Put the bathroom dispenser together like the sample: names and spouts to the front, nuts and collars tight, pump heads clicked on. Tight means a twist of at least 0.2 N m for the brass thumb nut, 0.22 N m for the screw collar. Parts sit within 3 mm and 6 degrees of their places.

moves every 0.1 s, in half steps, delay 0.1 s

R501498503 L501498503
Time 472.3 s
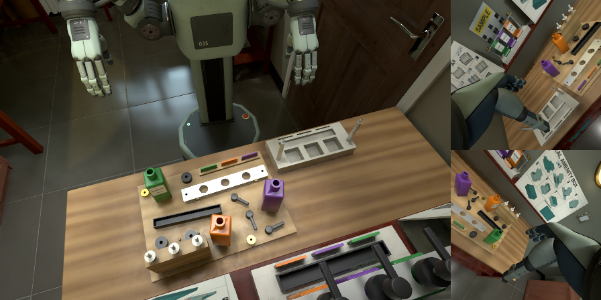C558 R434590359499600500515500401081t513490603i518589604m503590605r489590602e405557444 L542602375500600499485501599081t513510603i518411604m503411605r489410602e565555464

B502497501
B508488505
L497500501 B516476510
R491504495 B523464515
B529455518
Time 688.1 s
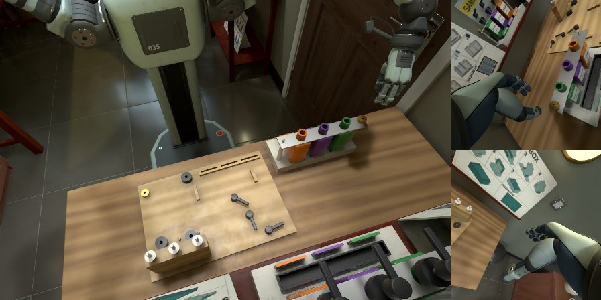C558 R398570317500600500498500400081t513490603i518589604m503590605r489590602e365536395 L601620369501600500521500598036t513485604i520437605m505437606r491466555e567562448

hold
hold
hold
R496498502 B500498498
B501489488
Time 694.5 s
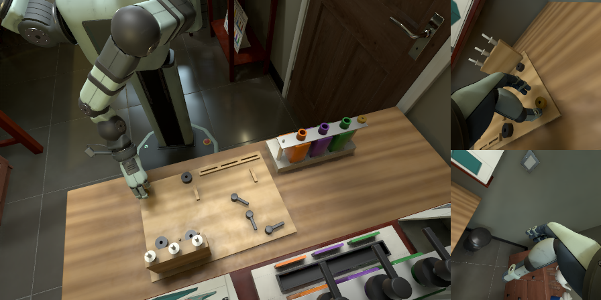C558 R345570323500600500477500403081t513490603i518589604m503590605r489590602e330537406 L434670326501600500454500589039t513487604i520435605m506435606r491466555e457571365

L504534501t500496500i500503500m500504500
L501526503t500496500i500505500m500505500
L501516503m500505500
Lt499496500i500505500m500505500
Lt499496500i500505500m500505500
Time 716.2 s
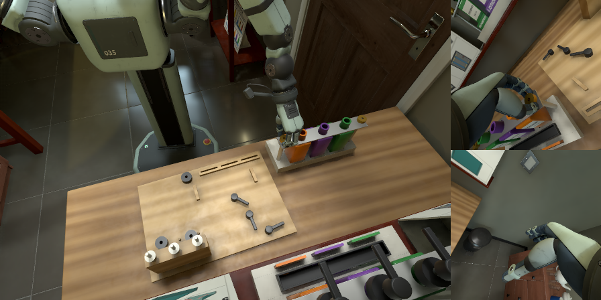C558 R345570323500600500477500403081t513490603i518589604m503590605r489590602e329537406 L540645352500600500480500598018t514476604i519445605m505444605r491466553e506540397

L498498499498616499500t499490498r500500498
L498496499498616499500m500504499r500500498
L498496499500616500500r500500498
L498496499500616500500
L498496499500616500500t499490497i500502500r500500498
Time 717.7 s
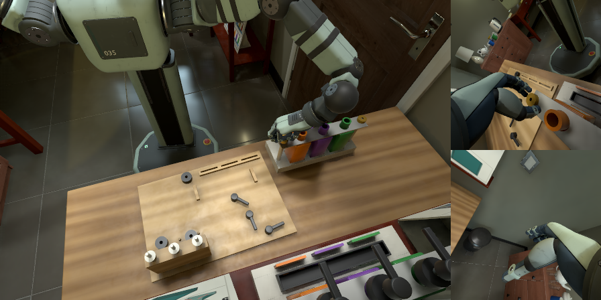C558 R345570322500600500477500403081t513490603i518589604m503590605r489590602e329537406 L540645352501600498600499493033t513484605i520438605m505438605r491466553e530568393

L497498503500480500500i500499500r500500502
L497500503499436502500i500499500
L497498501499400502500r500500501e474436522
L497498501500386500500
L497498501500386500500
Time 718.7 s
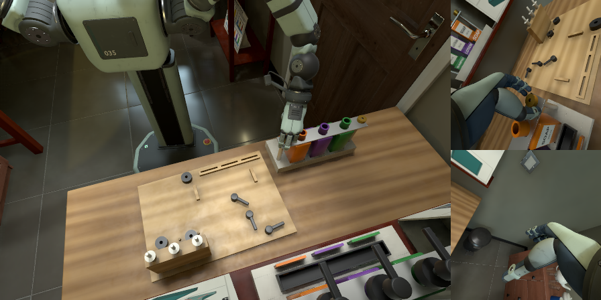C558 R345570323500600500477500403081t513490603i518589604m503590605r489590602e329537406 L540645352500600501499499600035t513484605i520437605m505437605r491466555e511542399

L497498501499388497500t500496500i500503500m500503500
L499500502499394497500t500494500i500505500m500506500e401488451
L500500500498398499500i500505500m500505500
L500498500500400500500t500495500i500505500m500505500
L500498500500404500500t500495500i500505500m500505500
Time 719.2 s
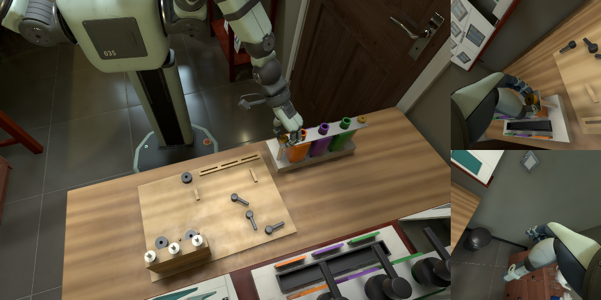C558 R345570322500600500477500403081t513490603i518589604m503590605r489590602e329537406 L540645352500600500424500565024t513479605i520442605m505442605r491466555e491538390

L500500500498466499500t500498500i500501500m500501500
L499502502500548500500t500495498i500502499m500502498r500500499e531496510
L500500504499594502500t501491497i499503499m500505498r500500497e573488532
L503500503500602500500i499504499
L502498501500604500500t500492498i499505499m500506499
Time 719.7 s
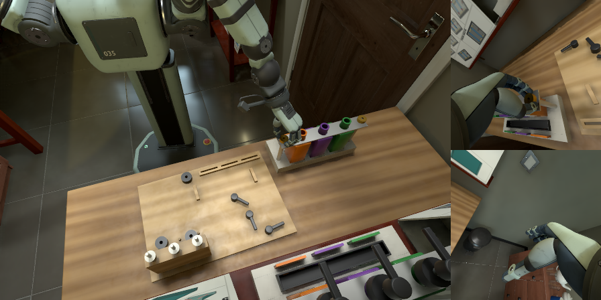C558 R345570323500600500477500403081t513490603i518589604m503590605r489590602e329537406 L540645352500600500441500580018t514474604i519445605m505443605r491466553e493539389

L500498500499610502500t498492498r500500498
L500498500497616501500t498491498i500505499r500500498
L500498500497618501500r500500498
L501498498497618501500
L501496498500616500500i500502499r500500498
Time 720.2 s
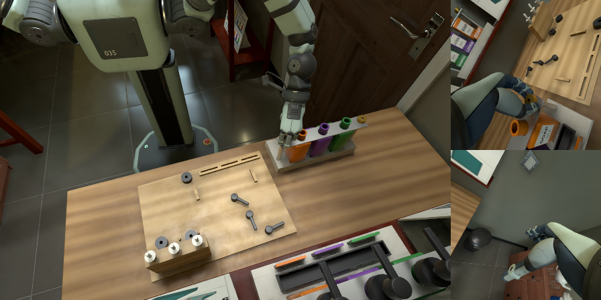C558 R345570323500600500477500403081t513490603i518589604m503590605r489590602e329537406 L540645352501600500537500593017t514476605i520447605m505445605r492466550e517546398

L501496498500616500500
L498496499500618500500t498489497r500499498
L498498499497618501500t498493498i500501500m500501499r500500499
L498498499498616499500t500499500i500500501m500499500r500500501
L500496500500574500500t499500500e524548494
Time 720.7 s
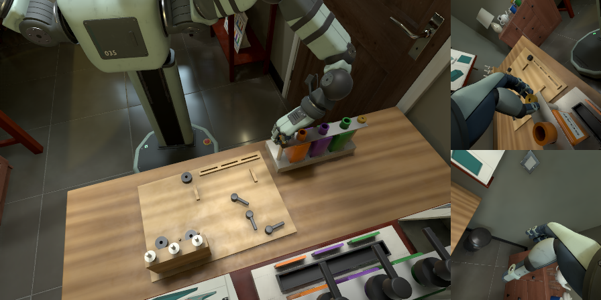C558 R345570323500600500478500403081t513490603i518589604m503590605r489590602e330537406 L540645352500600499597500526018t515477605i520446605m505445605r491466548e527560395

L498496499500488500500t499501500i500499500m500499500
L496496500500416500500m500499500
L496496500500388500500t499501500i500499499m500498500
L497498501500384500500t499504499i500496499m500495500
L497498501500386500500t499506499i500493500m500493500r500500503
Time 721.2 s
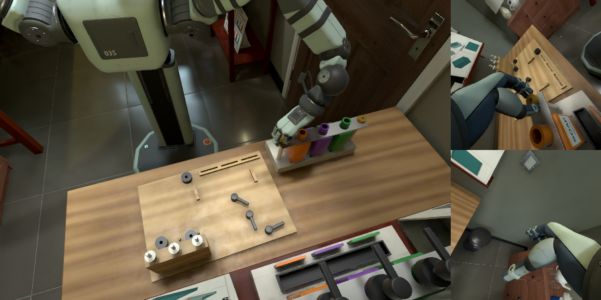C558 R345570323500600500477500403081t513490603i518589604m503590605r489590602e329537406 L540645352500600499574500568025t514481605i520444605m505442605r492466550e524553398

L497500501500386500500t499506499i500493500m500495500r500501504
L500500500500384500500t499503500i500495501r500500504e437448497
L499498502501384498500t499500500r500500503
L499498502501386498500
L497498501500388500500t500496500i500503500m500503500
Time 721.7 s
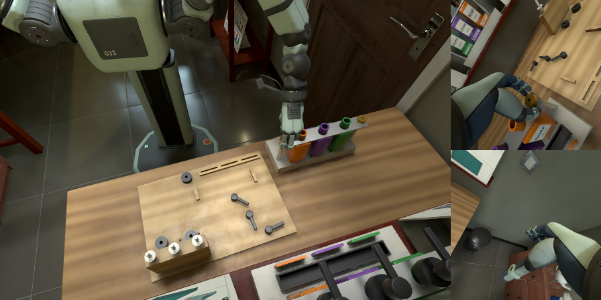C558 R345570323500600500477500403081t513490603i518589604m503590605r489590602e329537406 L540645352500600500479500598036t513485604i520437606m505437605r492466555e506540397

L499498502500392500500t500493500i500506500m500505500r500500501e399488450
L500500500501398498500t500490500e410498457
L500498500499398497500t500496500i500506500m500505500
L500498500498400499500t500497500i500505500m500505500e418520451
L500498500498432499500t500501500i499501500m500501500
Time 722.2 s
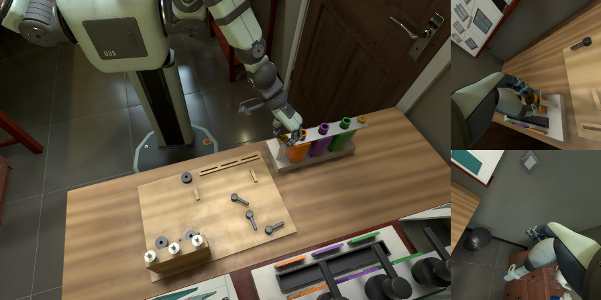C558 R345570322500600500477500403081t513490603i518589604m503590605r489590602e329537406 L540645352500600500413500549022t513477604i520443606m505443605r492466556e487539388

Lt500496499i499502499m500502499r500500499
Lt501492498i499504498m500504498r500500497
Lt501490498m500505498
L499500504500504500500i499504499
L499500502502538501500t500491498i499505499m500506498r500500498
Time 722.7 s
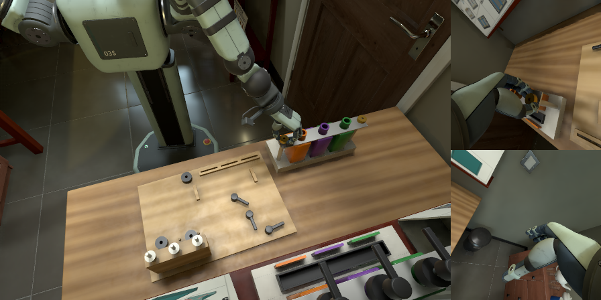C558 R345570323500600500477500403081t513490603i518589604m503590605r489590602e329537406 L540645352500600499405500530018t513475604i520445605m505443605r492466553e481541384

L499500502502580501500i499506499r500500498e553486529
L499500502499600502500r500500498e571490534
L501500503499600502500r500500498
L500500500500602500500
L500500500500610500500r500499498
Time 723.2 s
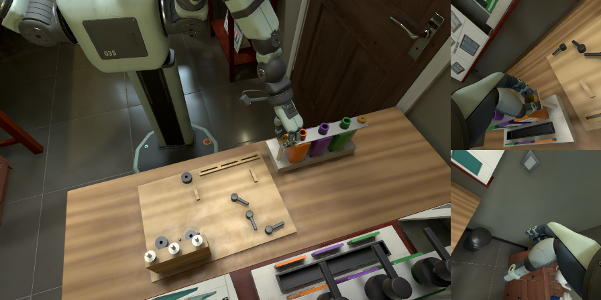C558 R345570323500600500477500403081t513490603i518589604m503590605r489590602e329537406 L540645352500600501456499590017t513475604i520446605m505444605r492466550e500539394

L500498500498616499500
L500498500497618501500
L501498498497618501500t499490497i500503499m500504499r500499498
L501498498498618499500
L498498499498618499500
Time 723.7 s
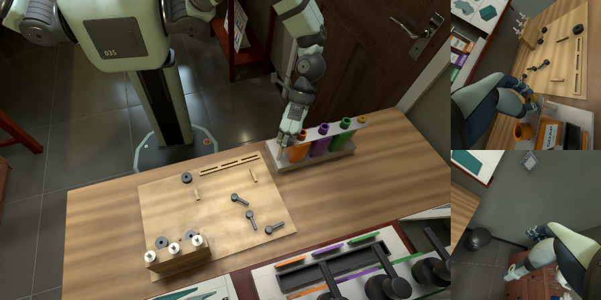C558 R345570323500600500477500403081t513490603i518589604m503590605r489590602e330537406 L540645352500600499547500589017t514476604i520447605m505445605r491465548e518546400

L498498499500616500500t497490497m500502499r500499499
L498498499501616498500t498494499i500501500m500501500
L498498499501614498500t500499500i499500500m500501500r500500501
L498496499500572500500t500501500i500499500m500500499r500501501
L496498499500486500500m500499500
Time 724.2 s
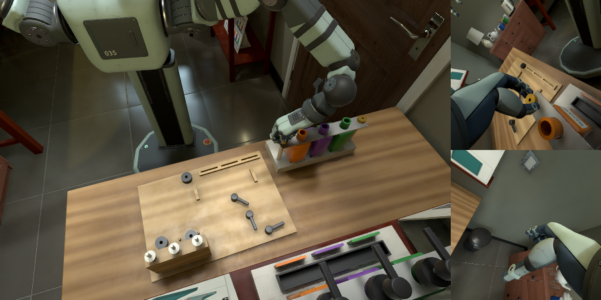C558 R345570322500600500477500403081t513490603i518589604m503590605r489590602e329537406 L540645352500600499600500505019t515477605i520445605m506445605r491464547e530566394

L494498498500418500500t499501500m500499500
L496496500500390500500t499501500i500499500m500498500
L497498501500384500500t500504500i500495500m500495500
L497498501501384498500t500506499i500492500m500494500r500501503
L497498501501386498500t500506499m500495500r500501504
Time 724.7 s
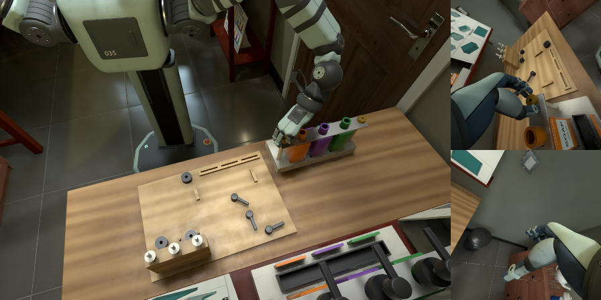C558 R345570323500600500477500403081t513490603i518589604m503590605r489590602e329537406 L540645352500600499559500581029t514483605i520441605m506440605r491465548e521550398

L499498502500384500500t499503500r500501505
L499500502500384500500t499500500r500501505
L499500502501384498500
L497498501501388498500t500496500i500503500m500503500r500500503
L498498499501396498500t500493500i500506500m500506500
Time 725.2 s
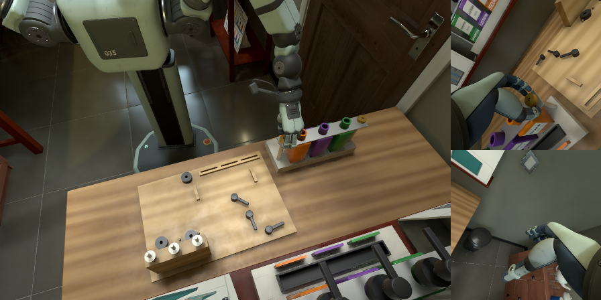C558 R345570323500600500477500403081t513490603i518589604m503590605r489590602e330537406 L540645352500600500459500591034t513484604i520438605m506438605r492466555e501539394

L498498499501402498500t500490500i500504500m500504500e394504442
L500498500498400499500t500496500i500505500m500504500
L499500502498400499500t500497500i500504500m500504500
L500500500498456499500t500498500i500504500m500499500
L499500502500534500500i499500499m500501499r500500499e516500504
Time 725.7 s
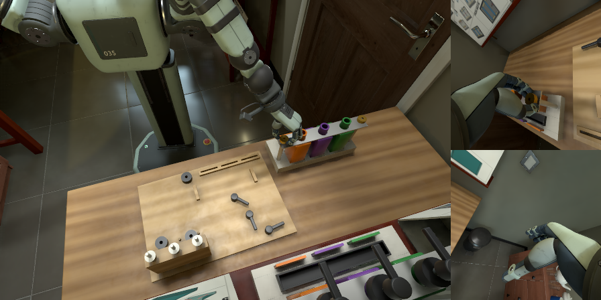C558 R345570322500600500477500403081t513490603i518589604m503590605r489590602e329537406 L540645352500600500407500538021t513477604i520444605m506442605r492466556e480541384

L500500504502586501500t500494498i499502499m499504498r500500497e563488526
L503500503500598500500t501491497i499503499m499506498
L502500501499600502500
L501498498499606502500t499492498i500505499m500505499r500500498
L501498498497614501500r500500498
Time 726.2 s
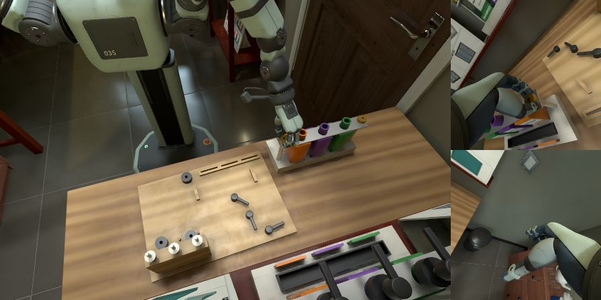C558 R345570323500600500477500403081t513490603i518589604m503590605r489590602e329537406 L540645352500600501467499594017t514475604i519445605m505444604r492466553e502540394

L501498498497618501500r500500498
L501498498497618501500t499490497i500502499m501503499r500500498
L501498498500618500500t498490497m500502499r500500498
L501496498500618500500r500500498
L498496499499618502500r500499498
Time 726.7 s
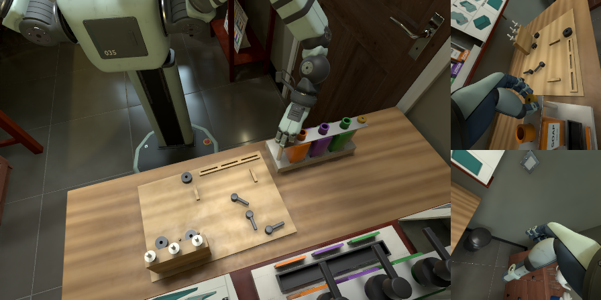C558 R345570323500600500478500403081t513490603i518589604m503590605r489590602e329537406 L540645352501600500565499576018t514476604i520446604m505445604r492466549e521551397

L498496499497616501500t498493498i499501500m500501500
L498496499498616499500t499497499i500501500r500500501
L498496499501608498500t500501500i500499500m500499500
L498496499501570498500e523546492
L500496500500528500500i500499500m500498500
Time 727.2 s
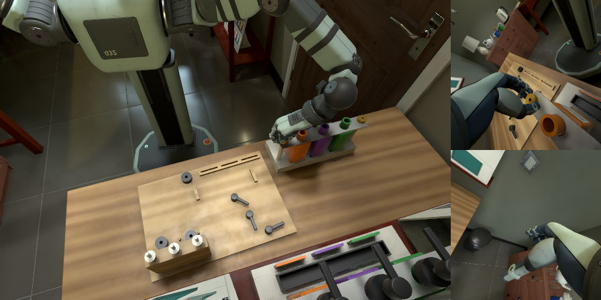C558 R345570322500600500477500403081t513490603i518589604m503590605r489590602e329537406 L540645352501600499600499495021t516478604i520445604m505444604r492466550e530568393

Lt499500500i500499500
Lt499502500i500497500m500497500
Lt498506500i500493500m500495500r500500502
Lt498507500r500501504
Lt498504500i500496501m500496501
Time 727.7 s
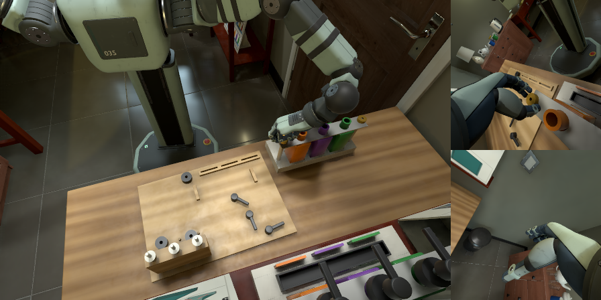C558 R345570323500600500477500403081t513490603i518589604m503590605r489590602e329537406 L540645352500600499600499493032t514483604i520439605m505439605r492466552e531568393

L497500503500486500500r500500503
L495500502500446500500r500500502
L496498500500408500500
L497496501500388500500r500500501
L499496502500384500500
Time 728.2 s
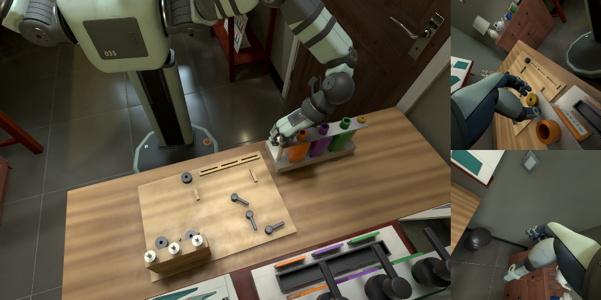C558 R345570322500600500477500403081t513490603i518589604m503590605r489590602e329537406 L540645352500600499593500538035t513485604i520437606m505437605r492467555e528562395

L499498502500386500500
L499498502501386498500
L497500501501386498500
L497500501499386497500
L497498501499384497500
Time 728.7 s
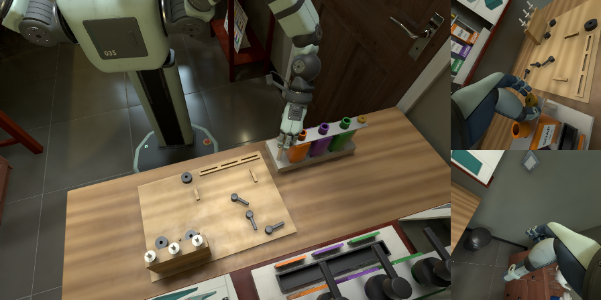C558 R345570323500600500477500403081t513490603i518589604m503590605r489590602e329537406 L540645352500600501514499599035t513485604i520437606m505437605r492466555e516545399

L497498501500388500500t500498500i500503500m500503500
L498498499500394500500t500494500i500506500m500505500
L500500500499400497500t500495500i500506500m500505500e400498449
L500498500499400497500t500496500i500506500m500505500
L499498502500398500500t500496500i500505500m500505500
